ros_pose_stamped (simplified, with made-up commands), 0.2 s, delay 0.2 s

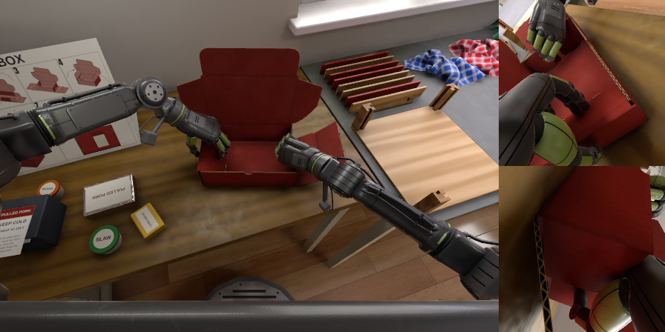R 531 -116 846, 91 -3 -42, 5 100 3, 0, tips 18 36 106, 19 50 107, 7 45 62, -10 43 56, -22 42 51. L 484 110 861, 0 -1 -100, 5 100 -1, 49, tips 15 -13 124, 23 -75 126, 7 -78 126, -10 -40 66, -21 -39 59. Base. Head 0 57. Camera 92 0 1408, 54 0 -84, 0 -100 0
right_pose: {position: {x: 0.5308, y: -0.1164, z: 0.8460}, orientation: {x: 0.029, y: 0.843, z: -0.001, w: 0.538}}
right_gripper: {position: 0.0000}
right_thumb: {thumb_x: 0.0184, thumb_y: 0.0359, thumb_z: 0.1061}
right_index: {index_x: 0.0194, index_y: 0.0499, index_z: 0.1074}
right_middle: {middle_x: 0.0066, middle_y: 0.0455, middle_z: 0.0622}
right_ring: {ring_x: -0.0102, ring_y: 0.0430, ring_z: 0.0560}
right_little: {little_x: -0.0219, little_y: 0.0415, little_z: 0.0509}
left_pose: {position: {x: 0.4844, y: 0.1102, z: 0.8610}, orientation: {x: 0.026, y: 1.000, z: -0.007, w: 0.001}}
left_gripper: {position: 0.0490}
left_thumb: {thumb_x: 0.0152, thumb_y: -0.0127, thumb_z: 0.1244}
left_index: {index_x: 0.0234, index_y: -0.0750, index_z: 0.1256}
left_middle: {middle_x: 0.0066, middle_y: -0.0785, middle_z: 0.1257}
left_ring: {ring_x: -0.0102, ring_y: -0.0402, ring_z: 0.0660}
left_little: {little_x: -0.0214, little_y: -0.0390, little_z: 0.0595}
base: {forward: 0.0000, left: 0.0000, turn_left: 0.000}
head: {pan: -0.002, tilt: 0.999}

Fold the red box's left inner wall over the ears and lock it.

right_pose: {position: {x: 0.5308, y: -0.1171, z: 0.8430}, orientation: {x: 0.029, y: 0.839, z: -0.002, w: 0.543}}
right_thumb: {thumb_x: 0.0180, thumb_y: 0.0478, thumb_z: 0.0992}
right_index: {index_x: 0.0222, index_y: 0.0392, index_z: 0.0991}
right_middle: {middle_x: 0.0066, middle_y: 0.0457, middle_z: 0.0633}
right_ring: {ring_x: -0.0106, ring_y: 0.0425, ring_z: 0.0556}
right_little: {little_x: -0.0215, little_y: 0.0415, little_z: 0.0509}
left_pose: {position: {x: 0.4840, y: 0.1162, z: 0.8481}, orientation: {x: 0.046, y: 0.995, z: 0.087, w: 0.006}}
left_gripper: {position: 0.0325}
left_thumb: {thumb_x: 0.0153, thumb_y: -0.0224, thumb_z: 0.1236}
left_index: {index_x: 0.0234, index_y: -0.0691, index_z: 0.1250}
left_middle: {middle_x: 0.0066, middle_y: -0.0710, middle_z: 0.1250}
left_ring: {ring_x: -0.0102, ring_y: -0.0402, ring_z: 0.0636}
left_little: {little_x: -0.0214, little_y: -0.0390, little_z: 0.0574}
base: {forward: 0.0000, left: 0.0001, turn_left: 0.000}
